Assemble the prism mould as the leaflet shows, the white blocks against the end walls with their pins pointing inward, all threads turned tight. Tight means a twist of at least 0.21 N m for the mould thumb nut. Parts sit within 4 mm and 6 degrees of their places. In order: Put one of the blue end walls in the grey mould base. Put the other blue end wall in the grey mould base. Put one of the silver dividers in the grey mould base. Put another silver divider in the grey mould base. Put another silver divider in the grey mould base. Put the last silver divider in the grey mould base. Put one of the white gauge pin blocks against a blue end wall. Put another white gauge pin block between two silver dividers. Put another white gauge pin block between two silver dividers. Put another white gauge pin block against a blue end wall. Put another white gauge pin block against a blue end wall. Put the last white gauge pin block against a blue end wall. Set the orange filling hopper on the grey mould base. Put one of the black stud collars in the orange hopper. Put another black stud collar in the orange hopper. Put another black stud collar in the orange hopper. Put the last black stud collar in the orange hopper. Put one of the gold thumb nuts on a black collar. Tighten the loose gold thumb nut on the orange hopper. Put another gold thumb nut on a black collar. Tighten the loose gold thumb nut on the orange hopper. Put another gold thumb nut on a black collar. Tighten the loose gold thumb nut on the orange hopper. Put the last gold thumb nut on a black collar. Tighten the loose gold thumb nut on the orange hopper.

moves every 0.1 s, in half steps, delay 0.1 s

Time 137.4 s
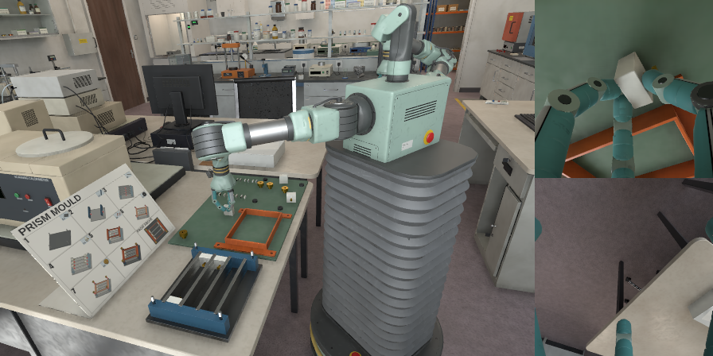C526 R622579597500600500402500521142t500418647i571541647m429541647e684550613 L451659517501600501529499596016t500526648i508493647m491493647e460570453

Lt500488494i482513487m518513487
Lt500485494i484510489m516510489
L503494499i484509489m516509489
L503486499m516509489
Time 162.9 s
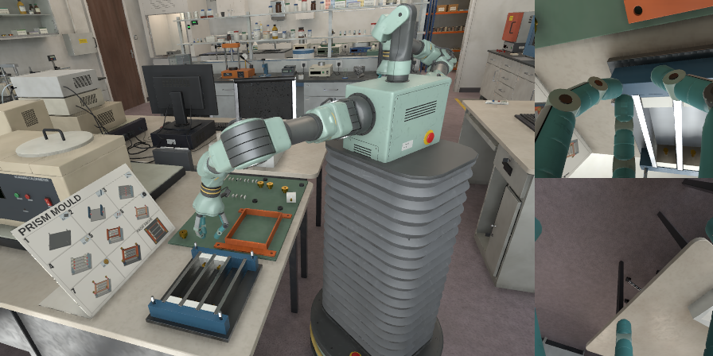C526 R622579597500600500402500521142t500418647i571541647m429541647e684550613 L443648462477597501597523494021t500535647i509495647m491495647e488555407

L564502616498564490500e450530549
L578500612498560490500e452536550
L588500608497558492500
L595500605496556494500
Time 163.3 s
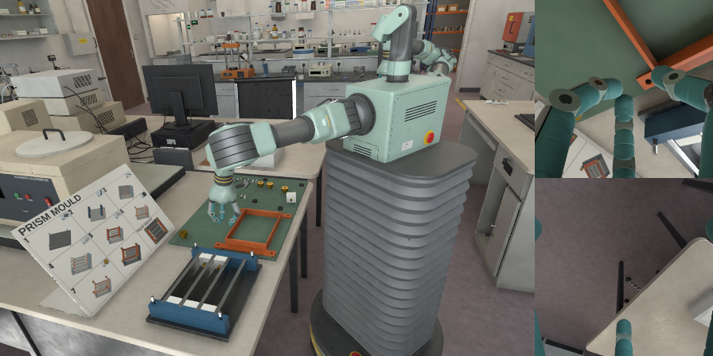C526 R622579597500600500402500521142t500418647i571541647m429541647e684550613 L454649483485599507589517457021t500535647i509495647m491495647e479560415

L601502601495554493500
L604502600495552493500
L605500601495552493500
L605500601494552495500
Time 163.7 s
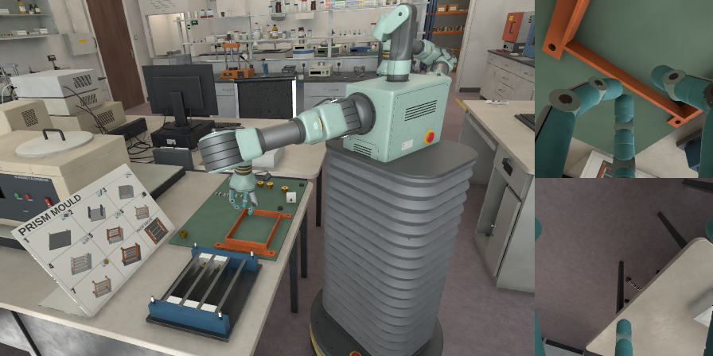C526 R622579597500600500402500521142t500418647i571541647m429541647e684550613 L472649501491599508570512430021t500536647i509495647m491495647e470567428

L604500600494552495500
L604500600494552495500
L602502599494552495500
L601502597493550496500
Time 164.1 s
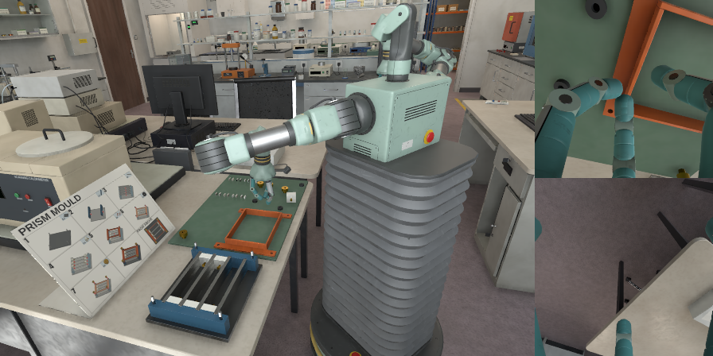C526 R622579597500600500402500521142t500418647i571541647m429541647e684550613 L490650519497600506545507411021t500536647i509495647m491495647e461578451

L597502595492550498500
L590502587494546499500
L581504578494540499500e511504649
L566506561496532498500e513488619
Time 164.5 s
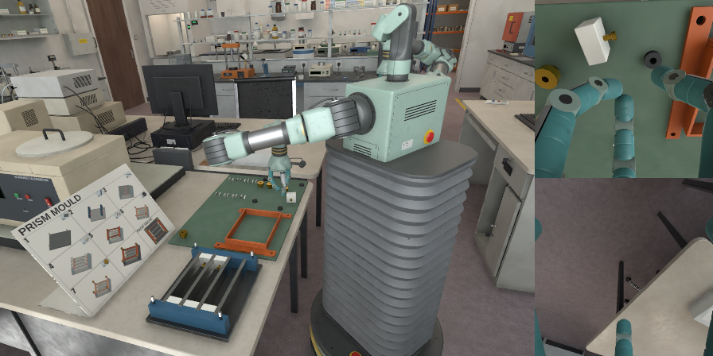C526 R623579597500600500402500521142t500418647i571541647m429541647e684550613 L507651536499600502517502401021t500536647i509495647m491495647e459586480

L547506544496524498500e514476595
L527504525498514499500e509480556
L512502511
hold
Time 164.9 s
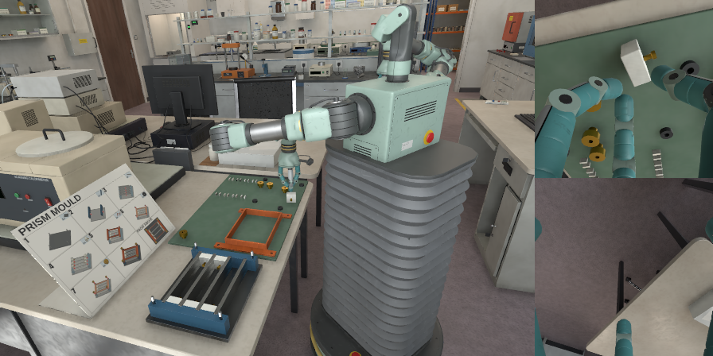C526 R623579598500600500402500521142t500418647i571541647m429541647e684550613 L515652544500600500503500400021t500536647i509495647m491495647e462583498

hold
hold
hold
hold
hold
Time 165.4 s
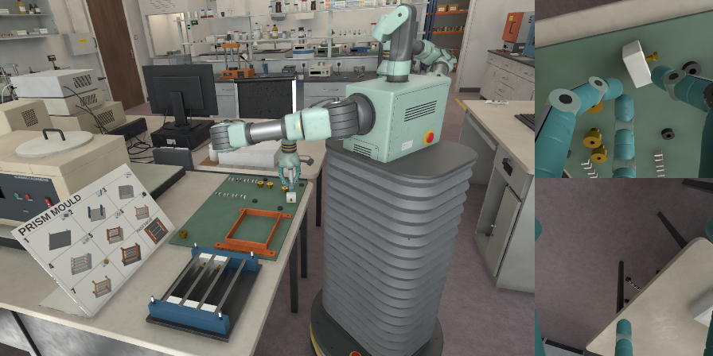C526 R623579597500600500402500521142t500418647i571541647m429541647e684550613 L515652544500600500503500400021t500536647i509495647m491495647e462582499

L500498496
hold
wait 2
L501500498
L501514498500502500500
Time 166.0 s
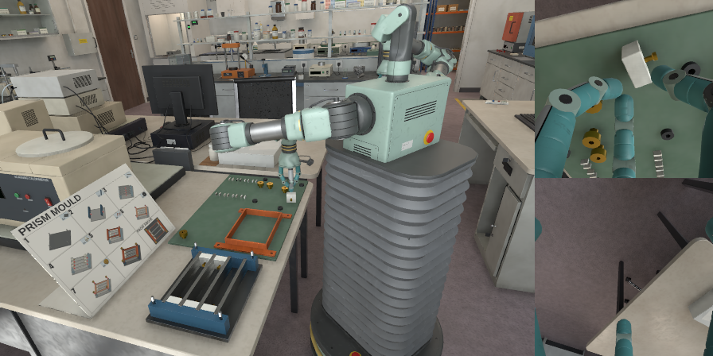C526 R623579597500600500402500521142t500418647i571541647m429541647e684550613 L515652544500600500503500400021t500536647i509495647m491495647e462583499

L504530497
L504538497
L502536496
L499522497e503506504
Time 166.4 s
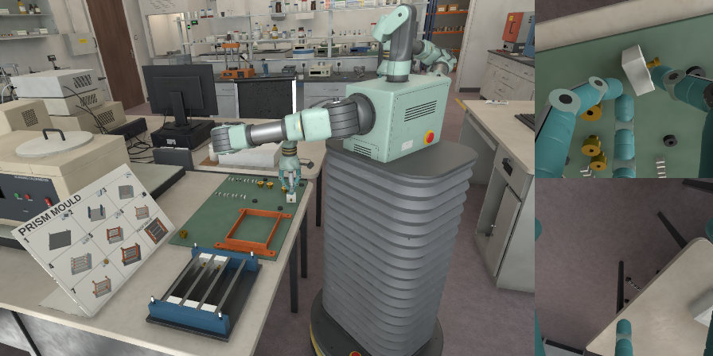C526 R623579597500600500402500521142t500418647i571541647m429541647e684550613 L515656544500600500502500400021t500536647i509495647m491495647e462585499

hold
hold
hold
Lt500496500
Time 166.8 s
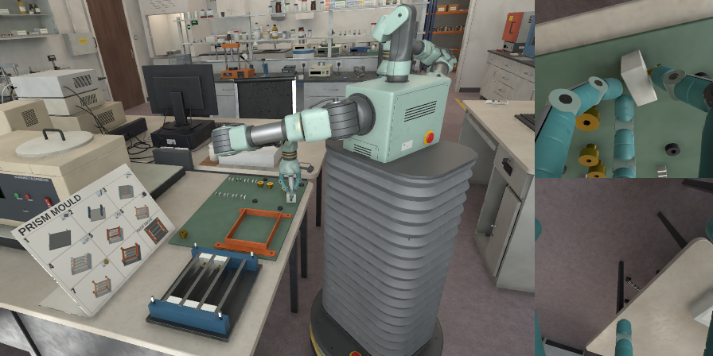C526 R623579597500600500402500521142t500418647i571541647m429541647e684550613 L515660543500600500502500400021t500536647i509495647m491495647e462586499

Lt500488500
Lt500488500
Lt500491500
L501498498t500497498i492505496m508505496
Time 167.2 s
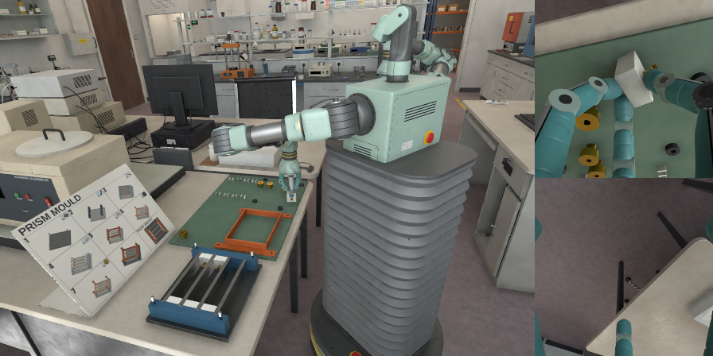C526 R623579597500600500402500521142t500418647i571541647m429541647e684550613 L515659543500600500502500400016t500527647i508494647m491494647e462586499

Lt500492495i486510490m515510490
L501496498t500487493i481513486m519513486
L501488498i483511488m517510488
L500476496502498501500i483510489m517510489
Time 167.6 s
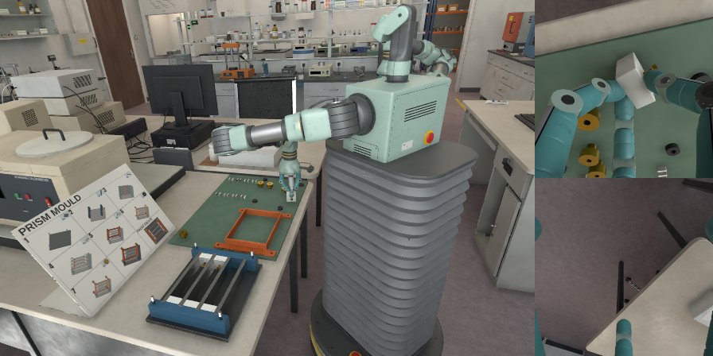C526 R623579597500600500402500521142t500418647i571541647m429541647e684550613 L515659543500600500502500400011t500528646i506497645m494497645e462586499

L492464489500486500500
L481458479500468500500
L467462467500444500500t500485494i483510488
L456470455500424500500
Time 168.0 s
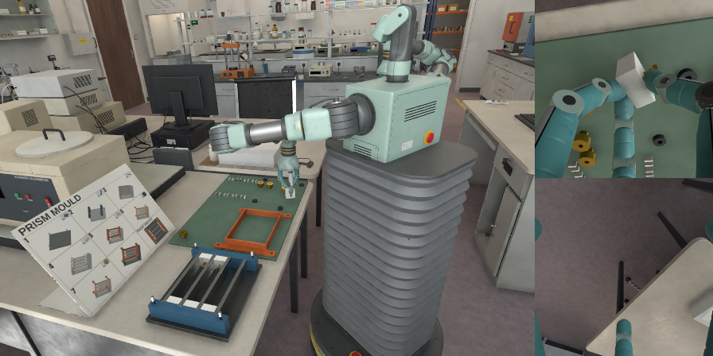C526 R623579597500600500402500521142t500418647i571541647m429541647e684550613 L513654542500600500514500401011t500528646i506497645m495497645e461583497

L450480448501412498500
L447486446501406498500
L447492446501404498500
L447494446500404500500
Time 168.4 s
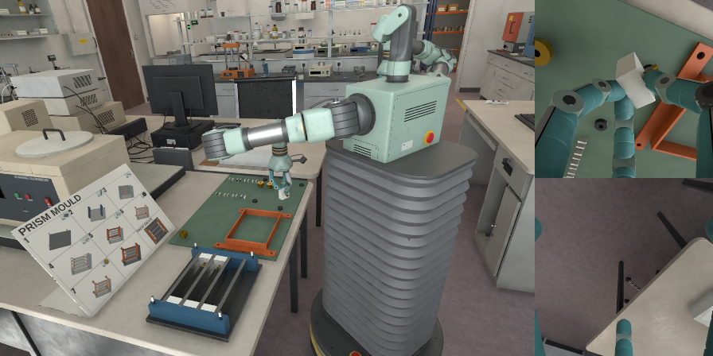C526 R623579597500600500402500521142t500418647i571541647m429541647e684550613 L504650533501600501562500421011t500528646i506497645m495497645e459582482

L447494446500406500500
L447494446500406500500
L447494446501406498500
L449494447502404501500
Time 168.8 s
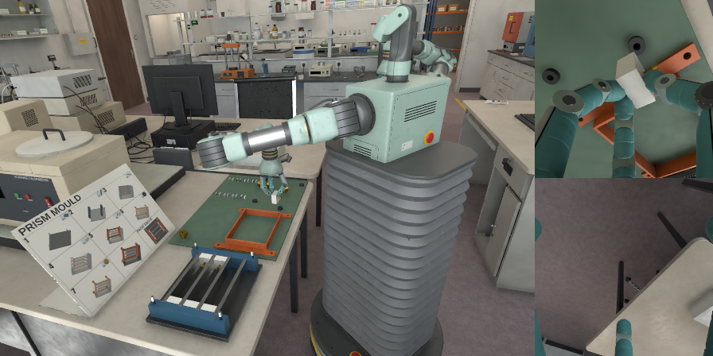C526 R623579597500600500402500521142t500418647i571541647m429541647e684550613 L495650524501600501595500468011t500528646i506497645m495497645e459582465

L449494447502404501500
L449494447502406501500
L449494447502406501500
L451494446502404501500
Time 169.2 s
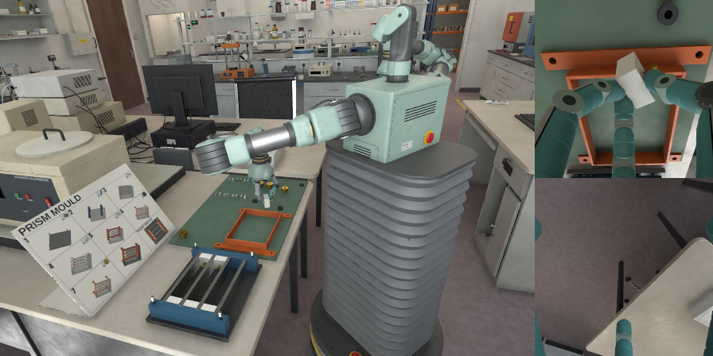C526 R622579597500600500402500521142t500418647i571541647m429541647e684550613 L486649515499600503597500525011t500528646i506497645m495497645e461578450

L454494445502404501500
L457494444502404501500
L462494442499404502500
L464494443501404503500
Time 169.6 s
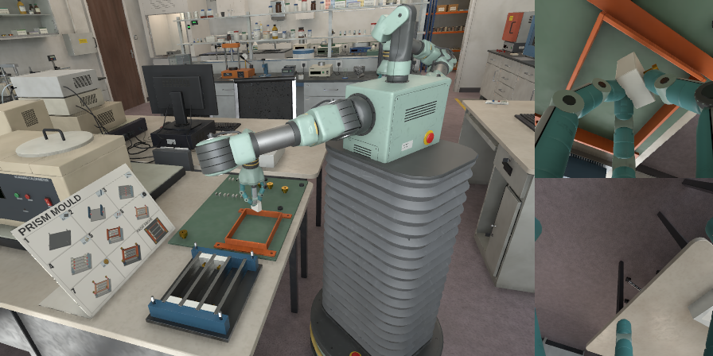C526 R622579597500600500402500521142t500418647i571541647m429541647e684550613 L477649505497600503567500574011t500528646i506497645m495497645e465573438

L468494441499402502500
L470494440501402503500
L473494439499402502500
L478494437501402503500
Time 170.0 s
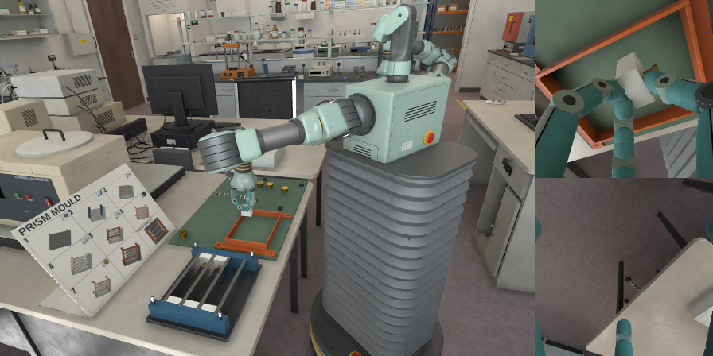C526 R622579597500600500402500521142t500418647i571541647m429541647e684550613 L471648495495600500514500599011t500528646i506497645m495497645e469568429

L483494437500402500500
L485494436499402502500
L488492435499402502500
L491492435499402502500e533476458
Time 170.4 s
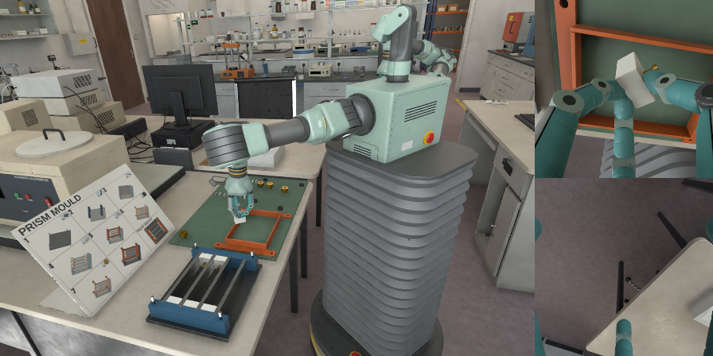C526 R622579597500600500402500521142t500418647i571541647m429541647e684550613 L468647484495600497456500590011t500528646i506497645m495497645e474561421

L494494434499402502500e534482461
L498494434499402502500e535486462
L499494432497402501500
L501494433497402501500
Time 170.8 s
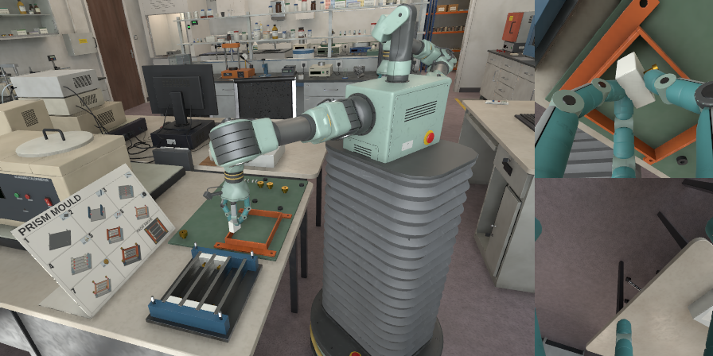C526 R622579597500600500402500521142t500418647i571541647m429541647e684550613 L467647472497600494413500550011t500528646i506497645m495497645e480557414

L501494433498404499500
L501494433500404500500
L501492433499404502500e544490462
L502492431497402501500e547496461
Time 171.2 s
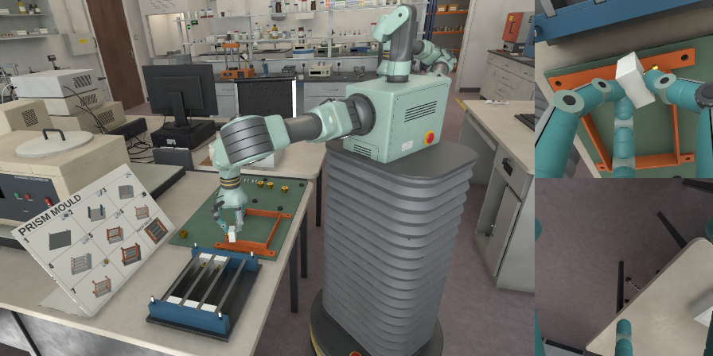C526 R622579597500600500402500521142t500418647i571541647m429541647e684550613 L467646460501600493400500493011t500528646i506497645m495497645e488554408

L502492431498402499500e549502462
L502494431498404499500
L500494435498406499500
L501496437498410499500
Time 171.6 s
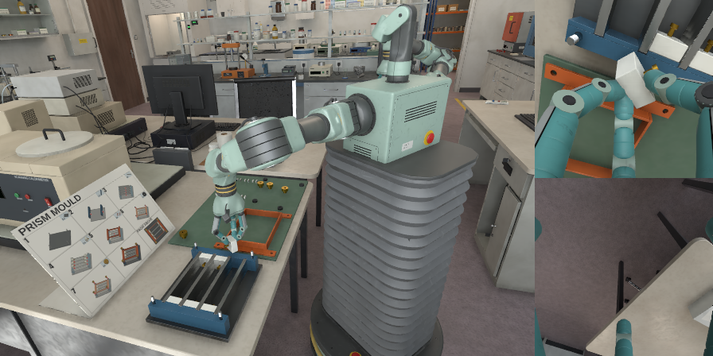C526 R622579597500600500402500521142t500418647i571541647m429541647e684550613 L467645448505600493421500438011t500528646i506497645m495497645e496554401

L501498442498418499500
L501498449500428500500
L502502461500446500500e530512482
L502504474500462500500
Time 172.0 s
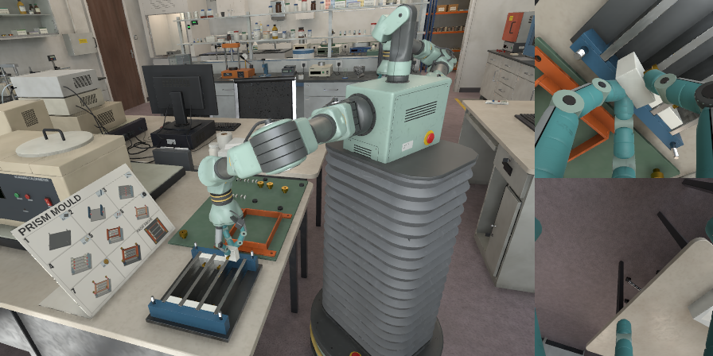C526 R622579597500600500402500521142t500418647i571541647m429541647e684550613 L467645439508600496460500409011t500528646i506497645m495497645e504554396

L501502485
hold
L501498498500498500500
hold
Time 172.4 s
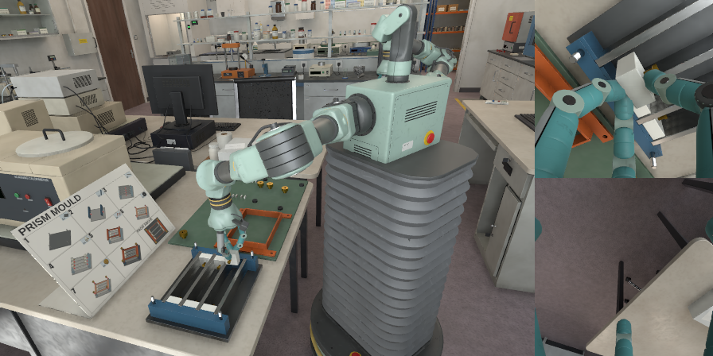C526 R622579597500600500402500521142t500418647i571541647m429541647e684550613 L467646436509600497471500404011t500528646i506497645m495497645e507555394

L503498499
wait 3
L503496499
hold
hold
L502504501501502498500
L500512500499502497500
L497514501
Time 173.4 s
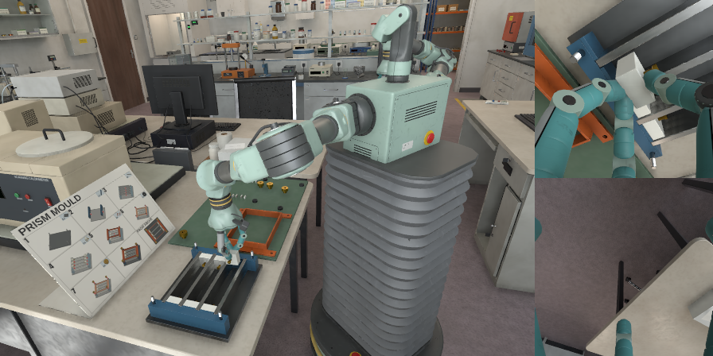C526 R622579597500600500402500521142t500418647i571541647m429541647e683550613 L467646436509600497471500404011t500528646i506497645m495497645e507555394

L496510500
L497508501501500503500
L504510500504500506500
L508520497504500513500
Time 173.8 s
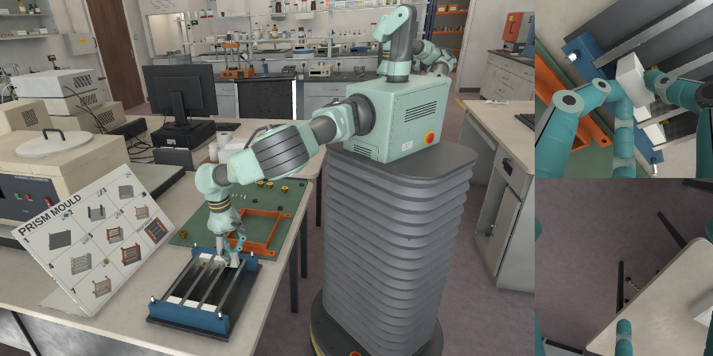C526 R622579597500600500402500521142t500418647i571541647m429541647e684550613 L466649436510599497471500404011t500528646i506497645m495497645e505556395

L511530497505500516500
L509536496
L507538499
L503530499
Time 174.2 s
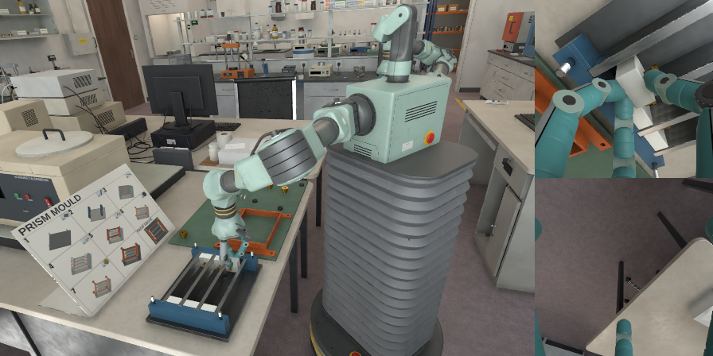C526 R622579597500600500402500521142t500418647i571541647m429541647e684550613 L467654436502600499471500404011t500528646i506497645m495497645e508559393

L503520499
hold
L503500499
hold
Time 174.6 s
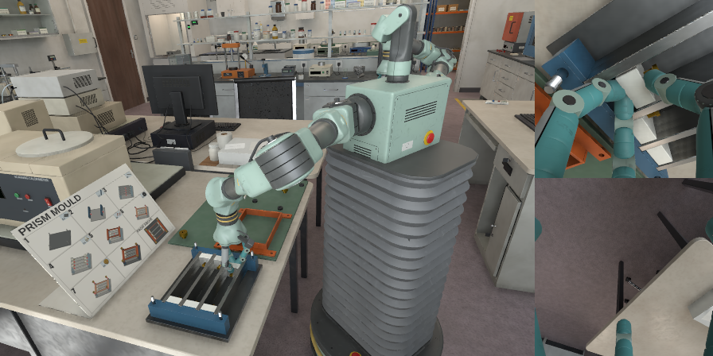C526 R622579597500600500402500521142t500418647i571541647m429541647e684550613 L467659436502600500471500404011t500528646i506497645m495497645e506560394

hold
hold
Lt500505500i502499501m497498502
Lt500508499i503498501m497498501
hold
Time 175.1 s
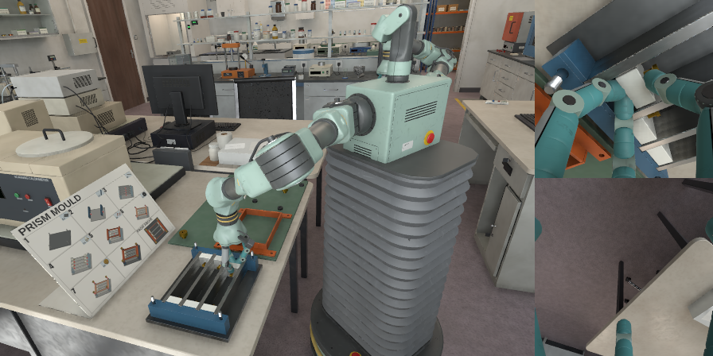C526 R622579597500600500402500521142t500418647i571541647m429541647e684550613 L467659436502600500471500404012t500529646i506497646m494497646e506560394

Lt500508499
Lt500503500m497498501
Lt500500501i503498502m496498502
Lt500497501i504498503m495497503
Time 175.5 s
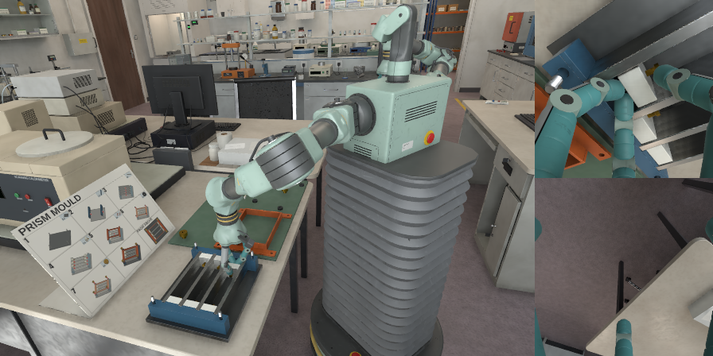C526 R622579597500600500402500521142t500418647i571541647m429541647e683550613 L467658436502600500471500404020t500538645i507496646m493496646e506560394

Li506497503m494497503
Li507497503m493497503
Li508497503m493497503
Li508498502m492498503
Li508499502
Lm491499503
Li508500502
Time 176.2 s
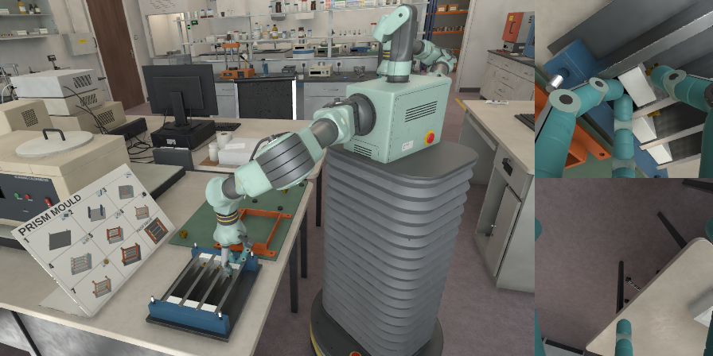C526 R622579597500600500402500521142t500418647i571541647m429541647e683550613 L467658436502600500471500404020t500535646i508495646m492495647e507560394

L501502498i509500502m491500502
Li510500503
L501502498i510499504
L501498498507500499500i509499503
L500492496528500494500i508499503e540520480
L497486492548498491500i507498503m491498503
L497480489559498485500i505497503m494498503
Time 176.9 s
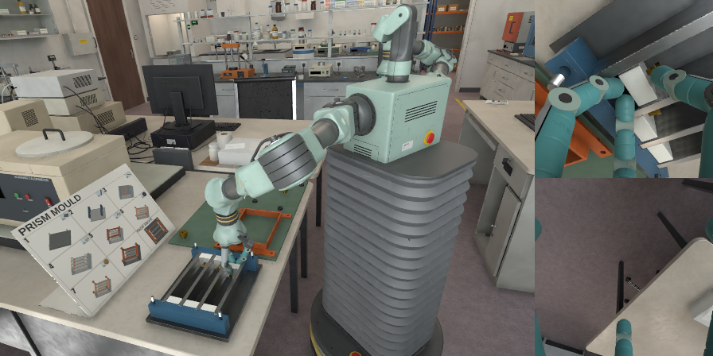C526 R622579597500600500402500521142t500418647i571541647m429541647e684550613 L467658436503600505471505405021t500535646i510496646m490496647e509561393

L496480494559498485500i501496502m499498502
L501484507546500490500i497497500m504499500
L505490521530500493500i495500498m506500498
L508496524i496502498m505501498
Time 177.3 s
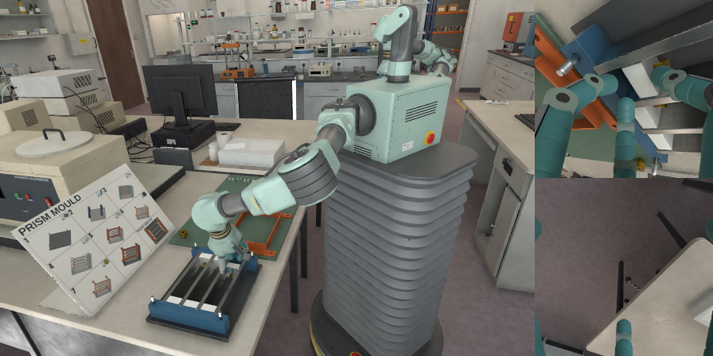C526 R622579597500600500402500521142t500418647i571541647m429541647e684550613 L467655436511592537474539412027t500535646i513492649m486494649e517568389

L509498522
L509500518i499502499m501501499
hold
L501498494
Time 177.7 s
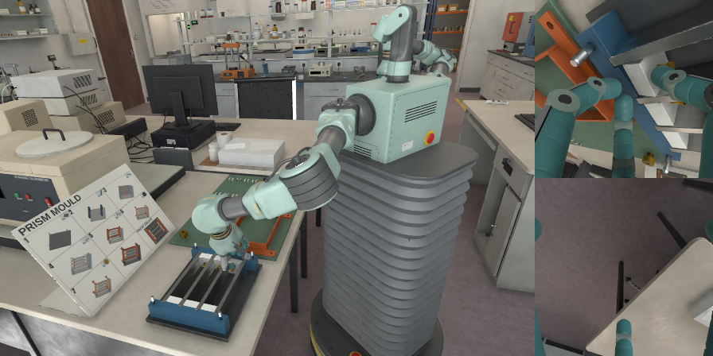C526 R622579597500600500402500521142t500418647i571541647m429541647e683550613 L468655441512590543474544414021t500535646i509494647m491494647e517569389

L498496486
Lt500499500
L499496493
Lt500501500
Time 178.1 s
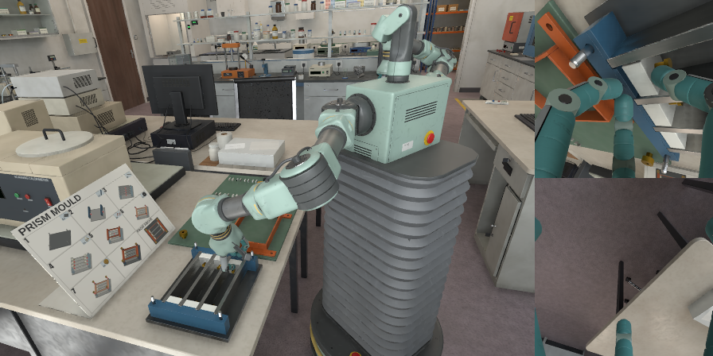C526 R622579597500600500402500521142t500418647i571541647m429541647e683550613 L468655439512590543474544414021t500535646i509495647m491495647e518569389

Lt500501500
hold
L504498502
L506498505
L509496509498500499500
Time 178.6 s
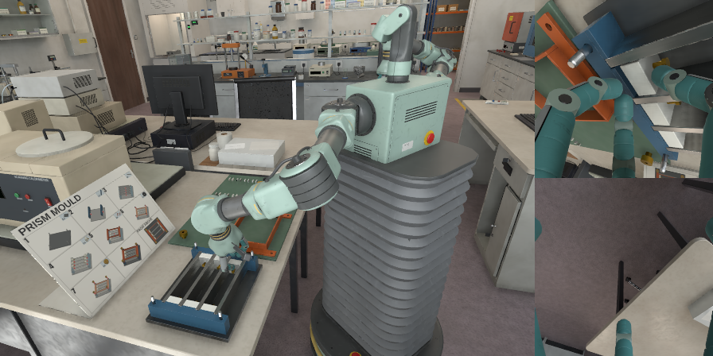C526 R622579597500600500402500521142t500418647i571541647m429541647e683550613 L468654439512590543474544414021t500536646i509495647m491495647e518569389

L510498512
hold
L501496494
L497496485
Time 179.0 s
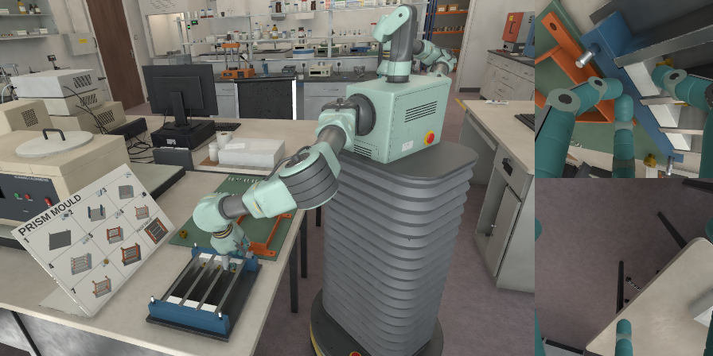C526 R622579597500600500402500521142t500418647i571541647m429541647e683550613 L469654441513590542474544414021t500536646i509495647m491495647e517569389

L497496485t500499500
hold
L502496496
hold
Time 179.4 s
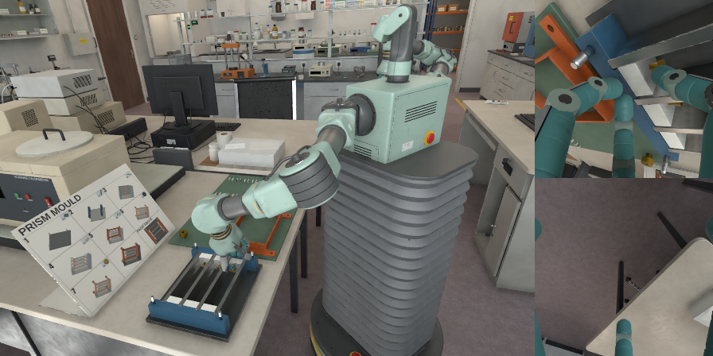C526 R622579597500600500402500521142t500418647i571541647m429541647e683550613 L468654439513590542474544414021t500535646i509495647m491495647e517568389

hold
L503494499
hold
L503494499
hold
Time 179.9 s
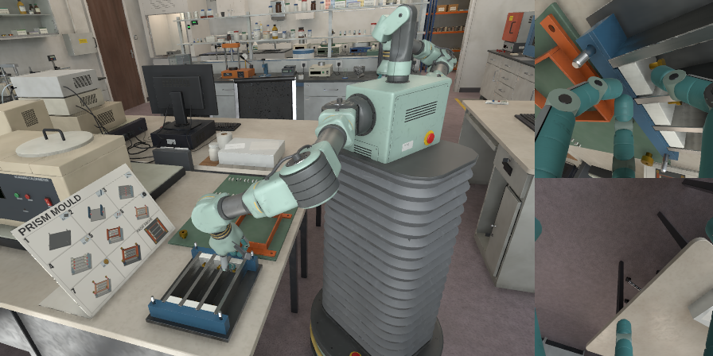C526 R622579597500600500402500521142t500418647i571541647m429541647e683550613 L468654439513590542474544414021t500535646i509495647m491495647e518568389

hold
L500496500
hold
L500492500t500492500i512493500m488493500e505506498
L503474499t500501500i522487500m478487500
L502454501500506500500t500510500i528484500m472484500
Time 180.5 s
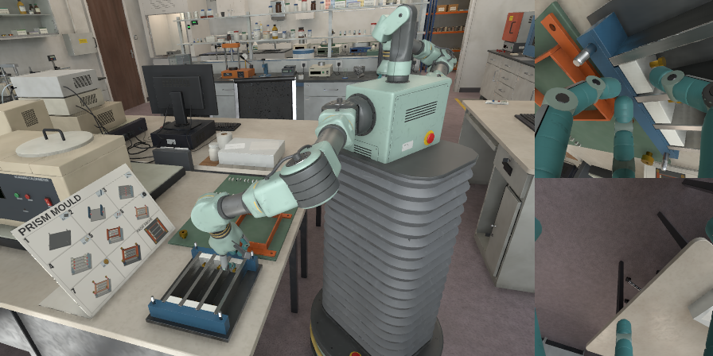C526 R622579597500600500402500521142t500418647i571541647m429541647e683550613 L468653439513590542475544414025t500532646i513492646m487492646e518568389

L503448513497536501500t500521500i528484500m472484500
L503456529494570504500t500525500i527485500m473485500
L502474544493598505500t500527500i526485500m474485500e406462544
L504492549492614507500t500520500i519489499m481489499e398470553
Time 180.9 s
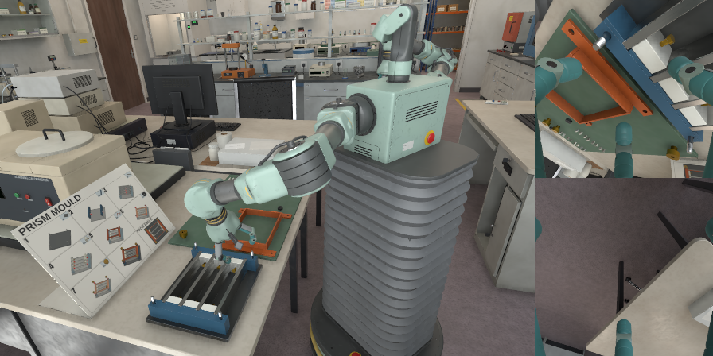C526 R623579597500600500402500521142t500418647i571541647m429541647e683550613 L469645442521591535453541422091t500555647i546473647m454473647e514563390

L505502552494620508500e400480559
L508506551495622511500m495497499e408484561
L509506552496622512500i502499500e418492559
L510506550498622513500e429498556
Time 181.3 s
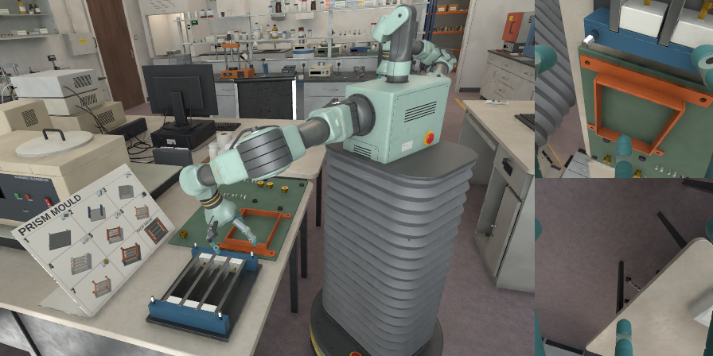C526 R622579597500600500402500521142t500418647i571541647m429541647e683550613 L469646450534594511411535472124t500570647i560465646m439465646e497558400

L510506550501622512500e436504555
L510506550503622511500e446508549
L510506550505620512500
L511506548508620511500
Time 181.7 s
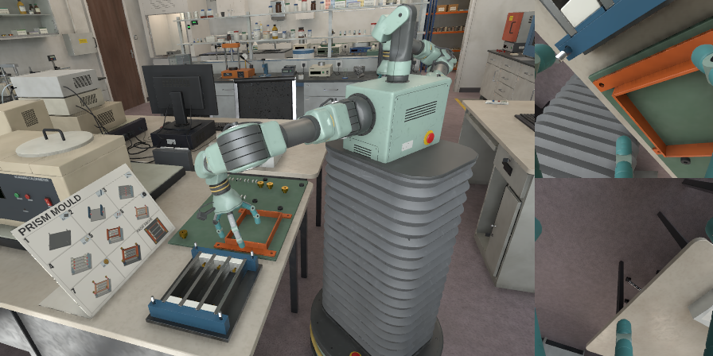C526 R622579597500600500402500521142t500418647i571541647m429541647e684550613 L471647458526596488413529541125t500571647i561465647m439465646e485558409

L511506548509620509500
L512506547510622507500
L510508546512622504500
L510508546513622502500
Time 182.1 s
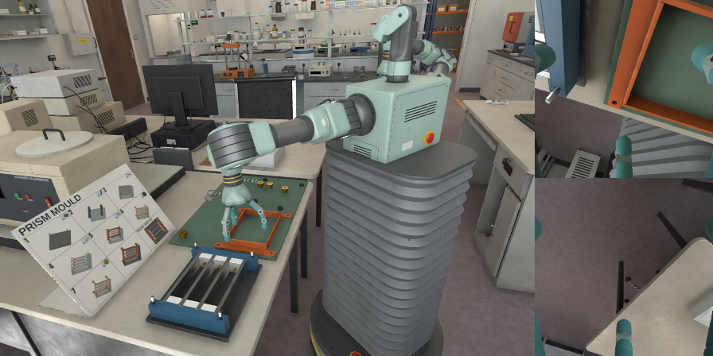C526 R622579597500600500402500521142t500418647i571541647m429541647e684550613 L471649467508598480463522590125t500571647i561465647m439465646e479560416

L508506545513620500500
L510506546512622499500
L508506545511622497500
L508508545512622495500
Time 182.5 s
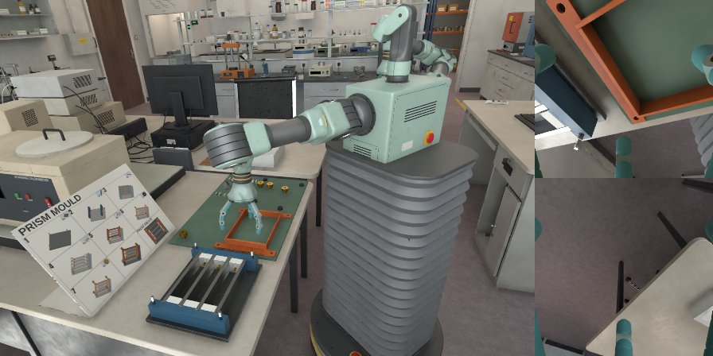C526 R622579597500600500402500521142t500418647i571541647m429541647e684550613 L472651475495599486534515593125t500571647i561465647m439465646e476561420

L507508544511620492500
L507506544509620491500
L507506544505618489500
L506508541504612488500
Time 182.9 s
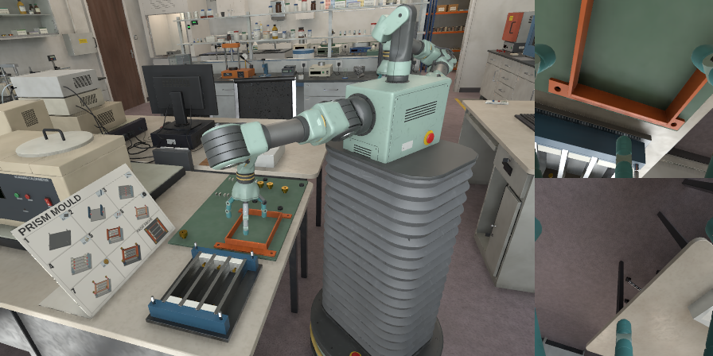C526 R622579597500600500402500521142t500418647i571541647m429541647e684550613 L473652483493600496588508546125t500571647i561465647m439465646e474562422

L505510539503602490500
L505508534502590492500
L505508525501570494500
L503508515500548496500
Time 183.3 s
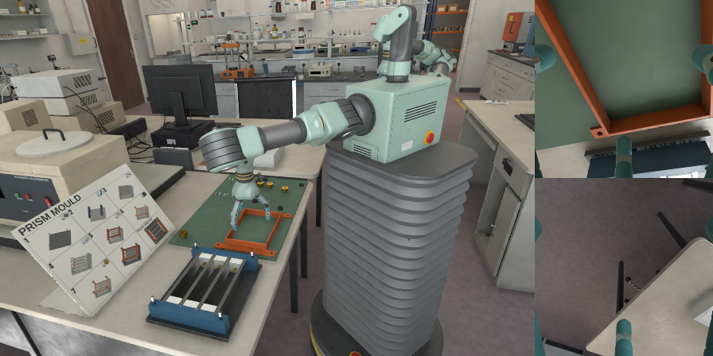C526 R622579597500600500402500521142t500418647i571541647m429541647e684550613 L474654490499600500599501488125t500571647i561465647m439465646e471565426

L503506508499526497500
hold
hold
hold
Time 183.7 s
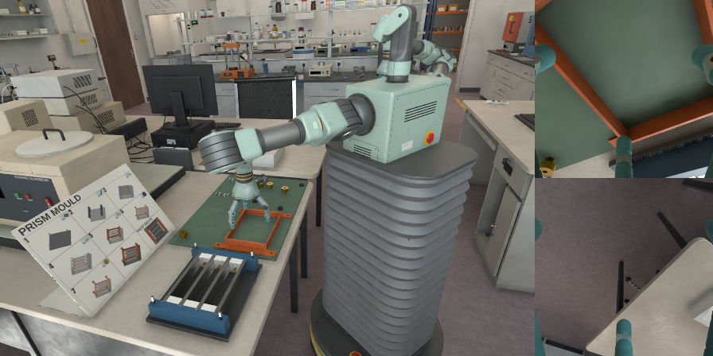C526 R622579597500600500402500521142t500418647i571541647m429541647e684550613 L474655492500600500596499472125t500571647i561465647m439465646e470568428

L502518501
L502538501501500503500
L502550501
L501544498
L501528498
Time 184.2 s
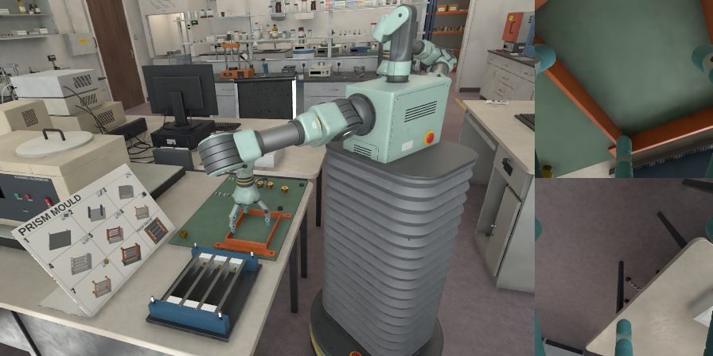C526 R622579597500600500402500521142t500418647i571541647m429541647e684550613 L474661492500600500596500472125t500571647i561465647m439465646e469570430

hold
hold
hold
Lt500497502i500500501m502501502
